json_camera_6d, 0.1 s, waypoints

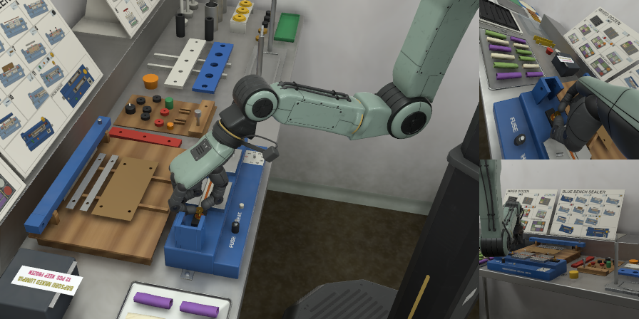R -84 102 1069, -4 76 64, -91 24 -34, 2, tips 22 41 128, 24 71 131, 8 53 78, -13 50 69. Base. Camera 855, 4 -76 -65
{"arm": {"position": [-0.084, 0.102, 1.069], "rotation": [0.410, 0.600, -0.687, -0.911, 0.236, -0.338], "gripper": 0.002, "thumb": [0.022, 0.041, 0.128], "index": [0.024, 0.071, 0.131], "middle": [0.008, 0.053, 0.078], "ring": [-0.013, 0.050, 0.069]}, "base": [0.000, 0.000, 0.000]}

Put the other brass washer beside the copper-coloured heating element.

{"arm": {"position": [-0.085, 0.106, 1.071], "rotation": [0.407, 0.603, -0.686, -0.912, 0.233, -0.337], "gripper": 0.000, "thumb": [0.023, 0.045, 0.127], "index": [0.025, 0.068, 0.129], "middle": [0.008, 0.053, 0.079], "ring": [-0.013, 0.050, 0.069]}, "base": [0.000, 0.000, 0.001]}
